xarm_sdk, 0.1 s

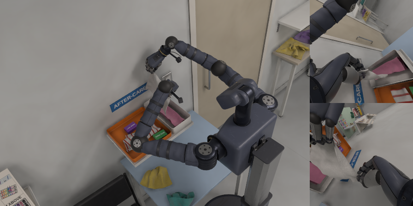R 678 41 670, 43 0 -90, 5 100 2, 0, tips 17 41 123, 21 56 126, 4 53 124, -13 50 122, -27 53 109. L 506 71 605, 45 9 -89, -19 98 0, 0, tips 16 -42 123, 21 -57 125, 4 -56 124, -12 -52 122, -27 -54 109. Base. Camera -460 776 1763, 60 -37 -71, -63 -77 -13
right.set_servo_cartesian([677.6, 40.6, 670.3, 178.6, 25.2, 176.6])
right.set_gripper_position(0)
right.move_thumb(17.2, 40.6, 123.1)
right.move_index(20.9, 56.4, 125.7)
right.move_middle(3.7, 53.2, 124.1)
right.move_ring(-12.7, 50.2, 121.9)
right.move_little(-27.0, 52.6, 109.5)
left.set_servo_cartesian([505.9, 70.6, 604.8, 180.0, 27.4, -169.0])
left.set_gripper_position(0)
left.move_thumb(16.1, -41.7, 122.8)
left.move_index(21.1, -57.1, 125.2)
left.move_middle(4.3, -56.1, 124.3)
left.move_ring(-12.4, -51.7, 121.7)
left.move_little(-27.4, -53.5, 109.4)
base.move(0.0, 0.0, 0.0)

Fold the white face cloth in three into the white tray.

right.set_servo_cartesian([685.2, 54.6, 642.2, 179.5, 26.4, 182.5])
right.set_gripper_position(3)
right.move_thumb(16.1, 48.7, 120.1)
right.move_index(20.1, 49.9, 123.1)
right.move_middle(3.8, 52.5, 123.7)
right.move_ring(-12.7, 50.1, 121.9)
left.set_servo_cartesian([498.9, 67.9, 615.7, 179.9, 19.6, -171.0])
left.move_thumb(16.5, -47.8, 120.7)
left.move_index(20.6, -51.3, 123.1)
left.move_middle(4.3, -55.6, 124.3)
left.move_ring(-12.4, -52.3, 121.7)
left.move_little(-27.5, -53.4, 109.3)
